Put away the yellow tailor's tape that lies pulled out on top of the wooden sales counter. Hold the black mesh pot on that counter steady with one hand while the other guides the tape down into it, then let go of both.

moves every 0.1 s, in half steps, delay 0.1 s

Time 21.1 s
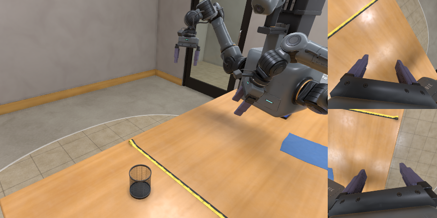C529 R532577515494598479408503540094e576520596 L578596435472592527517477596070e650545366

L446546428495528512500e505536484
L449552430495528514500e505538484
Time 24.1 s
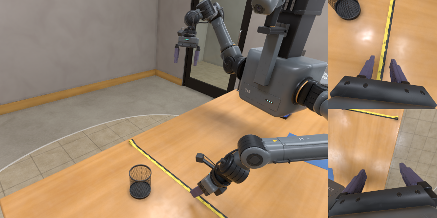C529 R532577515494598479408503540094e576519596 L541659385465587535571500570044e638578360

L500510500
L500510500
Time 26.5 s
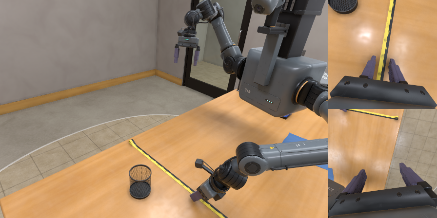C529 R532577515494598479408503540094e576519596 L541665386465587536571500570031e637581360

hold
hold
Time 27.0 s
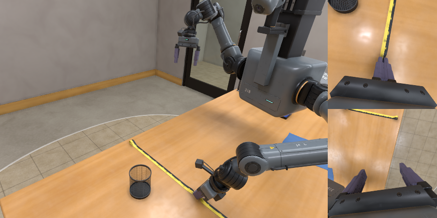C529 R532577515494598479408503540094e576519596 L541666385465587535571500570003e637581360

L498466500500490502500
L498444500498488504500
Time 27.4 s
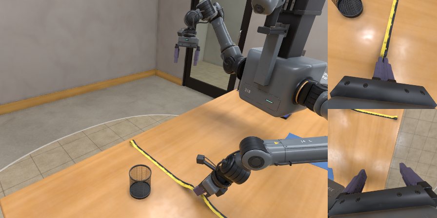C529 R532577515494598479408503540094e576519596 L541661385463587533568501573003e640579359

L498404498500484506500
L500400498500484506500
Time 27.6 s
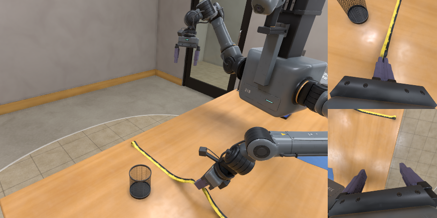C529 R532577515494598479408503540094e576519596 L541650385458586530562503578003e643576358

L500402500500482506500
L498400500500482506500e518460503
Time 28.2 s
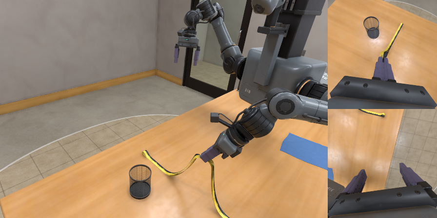C529 R532577515494598479408503540094e576520596 L541616385447582521546507589003e651564358

L498424498500484506500
L498432500502486506500
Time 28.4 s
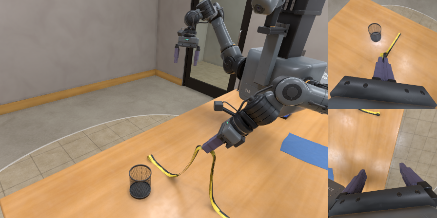C529 R532577515494598479408503540094e576520596 L541607385444581518540508591003e652562359

L500438500502486506500
L500438500501486508500
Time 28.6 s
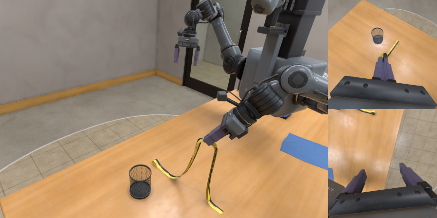C529 R532577515494598479408503540094e576519596 L541599385441579515535508594003e652559359

L500438498501486508500e508478505
L498438498503486508500e507474508
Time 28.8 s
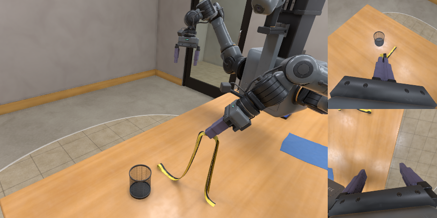C529 R532577515494598479408503540094e576519596 L541593385438578512529508595003e653557360

L500440498502486506500
L500440500502486506500
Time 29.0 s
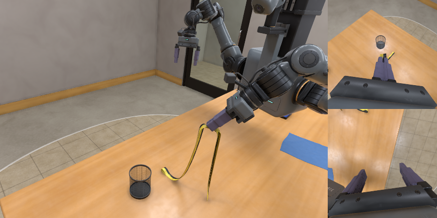C529 R532577515494598479408503540094e576519596 L540585384435576509524508597003e654554361

L498438500503488508500
L496438498503488508500
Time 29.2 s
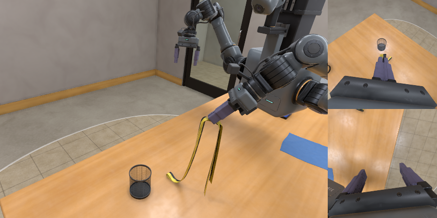C529 R532577515494598479408503540094e576519596 L541580384434575507520508598003e654552362

L492440501502488506500
L484440501500488506500
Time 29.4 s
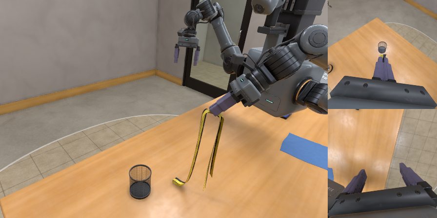C529 R532577515494598479408503540094e576519596 L540572384431572504514507599003e654550363

L478438502501488508500e483466519
L470438504503490508500e484454527
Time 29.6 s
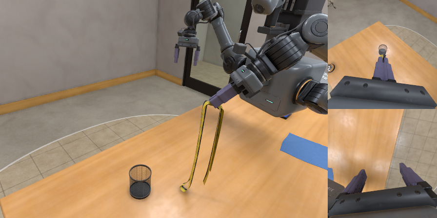C529 R532577515494598479408503540094e576519596 L539567384429571503510507599003e652547364

L464438505502490506500e478452532
L456438505502490506500e467460535
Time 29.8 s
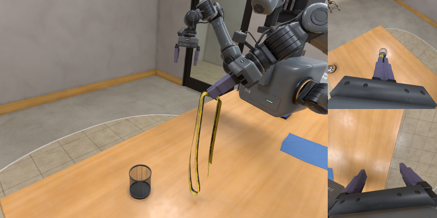C529 R532577515494598479408503540094e576519596 L535558385427568500505506600003e650542367

L450438506502490506500e459464537
L442440506500490506500
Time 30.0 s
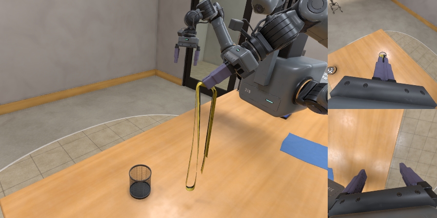C529 R532577515494598479408503540094e576519596 L531551385426567498502505600003e646537371

L434440507501492508500
L429448509503492508500
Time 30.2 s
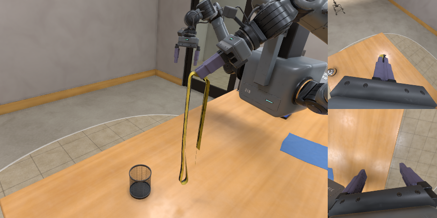C529 R532577515494598479408503540094e576519596 L526546386425566496499505600003e641533376

L427454510502492506500
L429466509500492506500
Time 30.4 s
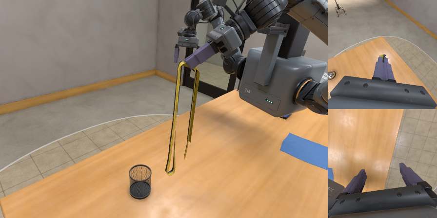C529 R532577515494598479408503540094e576519596 L517539387423564494495503600003e634530382

L432478509500492506500
L440492506500494506500
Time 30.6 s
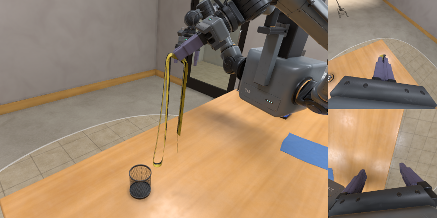C529 R532577515494598479408503540094e576519596 L510535388422563493493503600003e627527389

L446496506500494506500
L454498505502494506500
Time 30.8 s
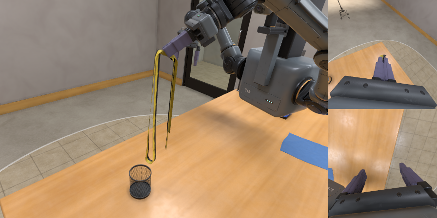C529 R532577515494598479408503540094e576519596 L503533389421561491490502600003e621527394

L460500505502494504500
L468500504500496504500
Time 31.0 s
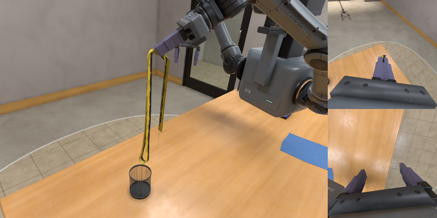C529 R532577515494598479408503540094e576519596 L497533390420559490488501599003e617528398

L476500504500496504500
L484500501
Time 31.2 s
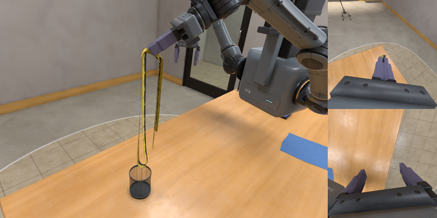C529 R532577515494598479408503540094e576519596 L494533390420559489486501599003e614528402

L488500501
hold
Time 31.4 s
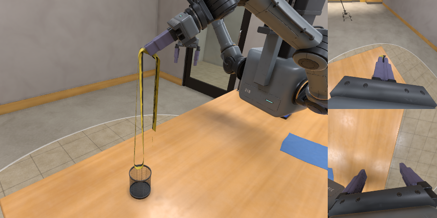C529 R532577515494598479408503540094e576519596 L491533390419558488485500599003e612529403

hold
hold
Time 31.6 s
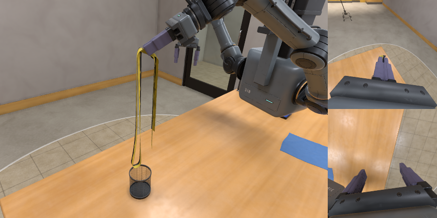C529 R532577515494598479408503540094e576519596 L490533390419558488485500599003e611529404

hold
hold
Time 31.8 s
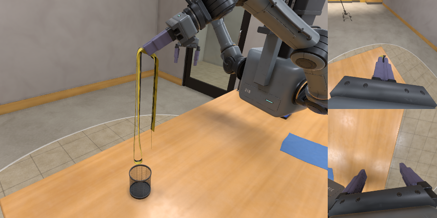C529 R532577515494598479408503540094e576519596 L490533390419558488485500599003e611529404

hold
hold
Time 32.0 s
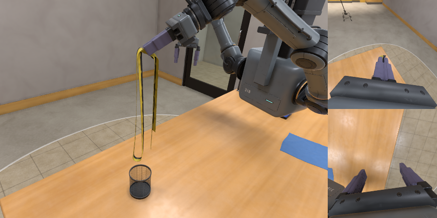C529 R532577515494598479408503540094e576519596 L490533390419558488485500599003e611529404

hold
hold
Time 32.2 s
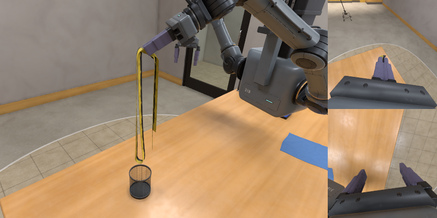C529 R532577515494598479408503540094e576519596 L490533390419558488485500599003e611529404

R496500502498502500500
R490498507496504500500
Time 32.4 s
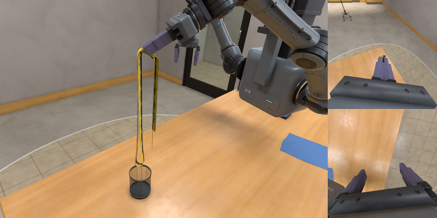C529 R532577515494598479408503540094e576519596 L490533390419558488485500599003e611529404

R485498509492504501500
R479498514490506503500e506514522
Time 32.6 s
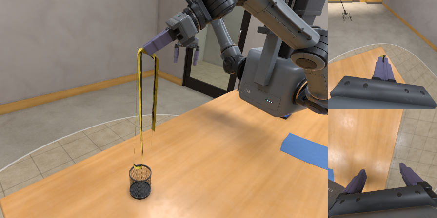C529 R532577515494597478409504541094e576520597 L490533390419558488485500599003e611529404

R473498518488508503500e510516525
R469498520486510501500e508522529
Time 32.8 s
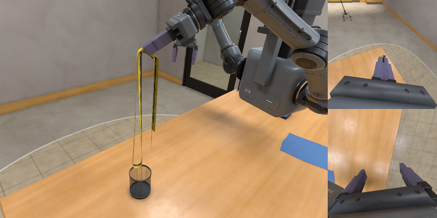C529 R529577517492596474410505543094e577522599 L490533390419558488485500599003e611529404

R466500523482510501500e505530534
R460500525480512503500e505538540
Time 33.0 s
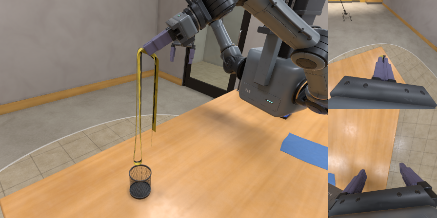C529 R526576519491595469412507546094e577525603 L490533390419558488485500599003e611529404

R458504525478514502500e503544540
R454508526476514502500e501550542
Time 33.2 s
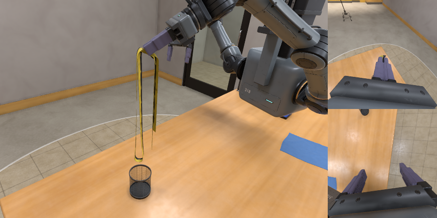C529 R521576522489592462414510549094e578529607 L490533390419558488485500599003e611529404

R452512528474514502500e499556542
R450518526474514500500e497562542
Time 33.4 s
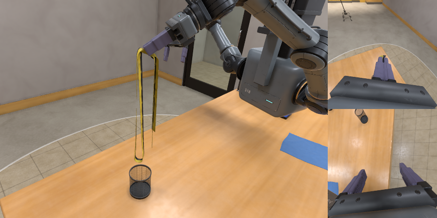C529 R518577524487589457416513552094e578534611 L490533390419558488485500599003e611529404

R449524520472514500500e493568537
R447530512470514500500e489574535
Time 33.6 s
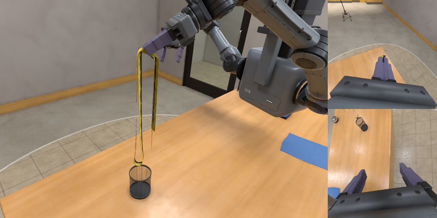C529 R511579528484583447419520556094e578541616 L490533390419558488485500599003e611529404

R448536504470512498500e482580529
R449540494470510496500e475582520
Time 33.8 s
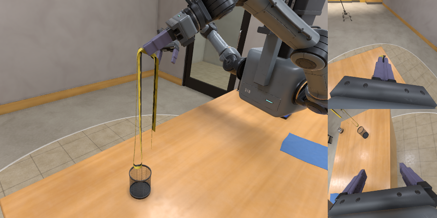C529 R505582529481576438422526557094e577549620 L490533390419558488485500599003e611529404

R450546482472510496500
R451550468472510496500e466584507
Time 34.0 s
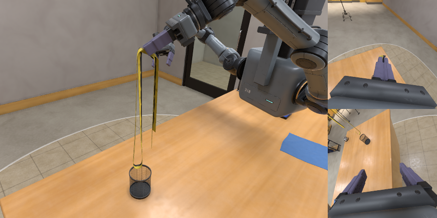C529 R499587529479569430425534556094e574558622 L490533390419558488485500599003e611529404

R456552451472508496500e460584495
R461552435473504494500e453576484
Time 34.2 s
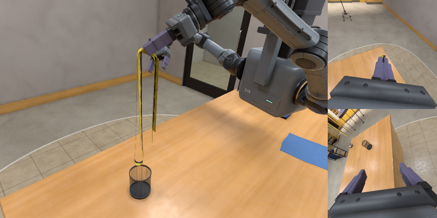C529 R494592526478561424428542555094e570567623 L490533390419558488485500599003e611529404

R466552420477502494500
R475554408479500494500e443566464 Le500502500
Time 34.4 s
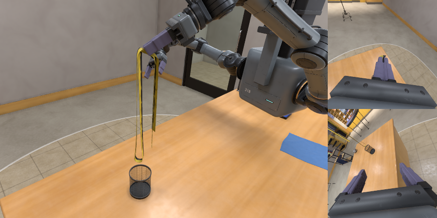C529 R490598519478553418429549551094e565576621 L490533390419558488485500599003e611529404

R484548393482498495500e441556456
R493542382486496497500e438544447
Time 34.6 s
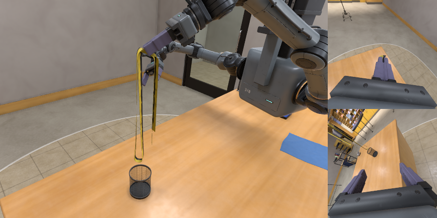C529 R487603511479549415431553548094e558584617 L490533390419558488485500599003e611529404

R503542373490496497500e437534439
R512536369492494499500e439524432
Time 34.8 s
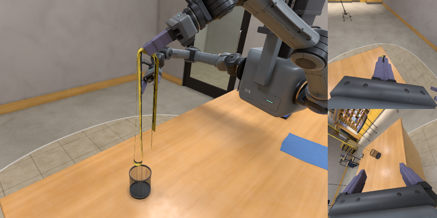C529 R486609495482543412431558542094e551590611 L490533390419558488485500599003e611529404

R522534370496492500500e440514426
R528532372500492504500e442502420
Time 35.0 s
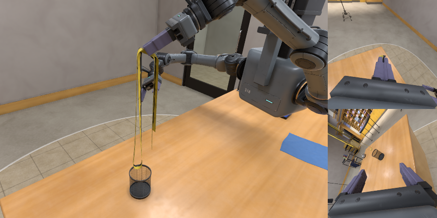C529 R487613480484540410430560539094e544592603 L490533390419558488485500599003e611529404

R535530377502492506500e446492418
R539530385505492508500e454482421
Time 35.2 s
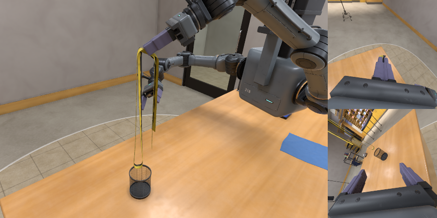C529 R489616470487540409429560537094e537593594 L490533390419558488485500599003e611529404

R540530395507492512500e460476421
R539528405509494513500e464466418
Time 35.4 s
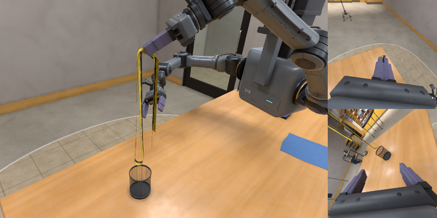C529 R493619456489541409426558535094e532591585 L490533390419558488485500599003e611529404

R536528417509494515500e470458422
R529526430511494517500e479456429
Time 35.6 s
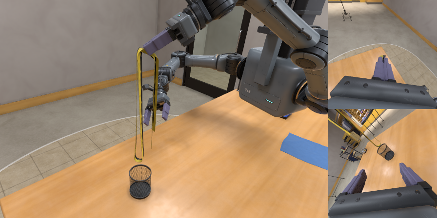C529 R499623442490544411422552534094e528587576 L490533390419558488485500599003e611529404

R524524440511496519500e485450433
R516524451512498521500e491446434
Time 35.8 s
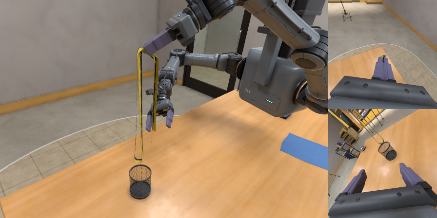C529 R502626434489547412418545534094e525583568 L490533390419558488485500599003e611529404

R509520461512498521500e495450440 Le500500500
R504518470512498521500e500450444
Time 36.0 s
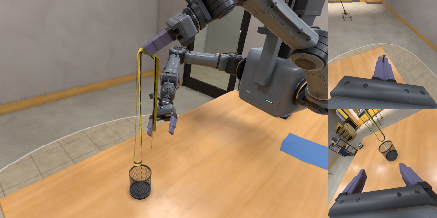C529 R504629428486549414414537535094e524577560 L490533390419558488485500599003e611529405

R498514476510500521500e502452450
R493512484510500521500e507454453
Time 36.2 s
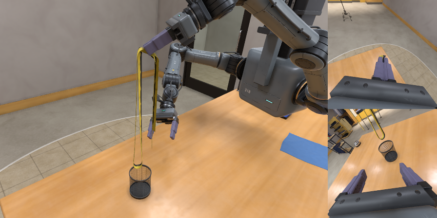C529 R504631424482552416411528536094e524571554 L490533390419558488485500599003e611529404

R489506489509500519500e509456459
R485504491507502517500e509464465
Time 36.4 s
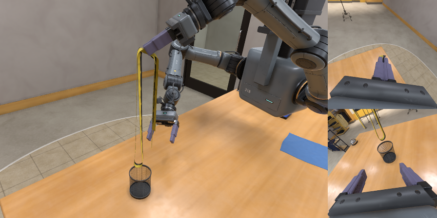C529 R504632422478553418409519537094e525566549 L490533390419558488485500599003e611529404

R486500495505502516500e508470473 L500498500
R486500497505500516500e508472477
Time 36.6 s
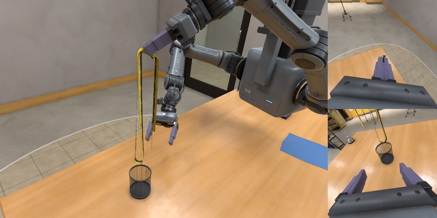C529 R502633421474554420408512538094e526562545 L490533390419558488485500599003e611529404

R488498499505500512500e508476479
R490498499503502510500e507482485
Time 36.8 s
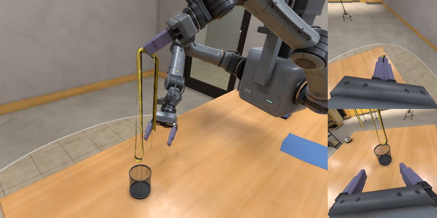C529 R500633421471554421408505538094e527559543 L490533390419558488485500599003e611529404

R494498498502500506500e505488490
R496498500
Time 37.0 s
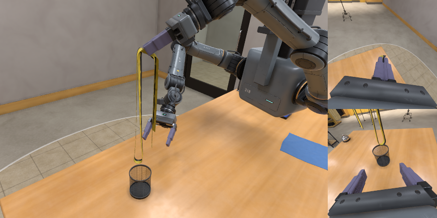C529 R499632421468553422408501539094e527557541 L490533390419558488485500599003e611529404

R498498500500500502500
R500500500
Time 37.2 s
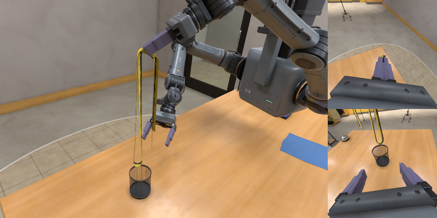C529 R499632421468554422408500538094e528556540 L490533390419558488485500599003e611529404

hold
hold
